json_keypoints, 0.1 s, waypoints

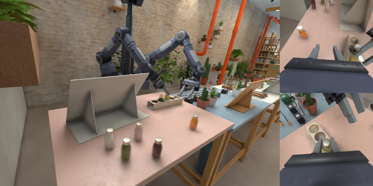R 382 347 106, 0 74 -68, 100 0 0, 27. L 489 429 129, 54 -54 -64, -71 -71 -1, 46. Base. Camera 1294 115 403, -94 3 -33, 0 100 9
{"right": {"points": [381.7, 258.6, 187.3, 358.3, 347.0, 106.1, 405.7, 346.8, 106.0]}, "left": {"points": [423.5, 494.0, 206.2, 465.3, 405.8, 129.0, 512.1, 452.4, 129.3]}, "base": [0.0, 0.0, 0.000]}

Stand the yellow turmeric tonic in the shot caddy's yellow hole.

{"right": {"points": [382.2, 258.3, 169.0, 364.0, 346.9, 88.1, 400.0, 346.9, 88.0]}, "left": {"points": [423.4, 494.0, 206.8, 465.2, 406.3, 129.0, 511.8, 453.1, 129.4]}}
